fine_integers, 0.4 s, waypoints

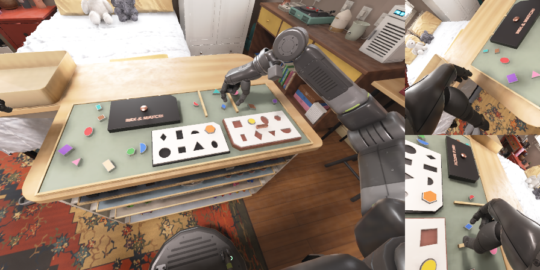R 536 -220 65, -2 0 -100, 55 84 0, 17, tips 16 25 124, 15 70 126, 6 44 70, -10 40 62, -22 39 57. L 469 409 143, 0 0 -100, -90 43 0, 96, tips 15 12 123, 21 -106 124, 4 -106 125, -13 -107 122, -28 -104 102. Base. Camera 154 -17 415, 58 -16 -80, -22 -98 4
53599,-22041,6537,-8929,-29954,4,1725,1554,2484,12449,1511,6993,12556,641,4426,7038,-995,4008,6244,-2155,3929,5701,46942,40943,14311,-16823,26521,11,9600,1506,1198,12309,2108,-10565,12424,399,-10620,12530,-1253,-10689,12154,-2814,-10438,10222,0,0,0

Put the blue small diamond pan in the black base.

55983,-20524,4524,-8832,-30081,-15,1737,1586,2505,12450,1507,7026,12551,631,4420,7324,-994,4005,6583,-2161,3910,5918,46853,40940,14383,-16818,26518,-9,9600,1506,1198,12309,2108,-10566,12423,399,-10620,12530,-1253,-10689,12154,-2814,-10438,10222,0,-3,-2
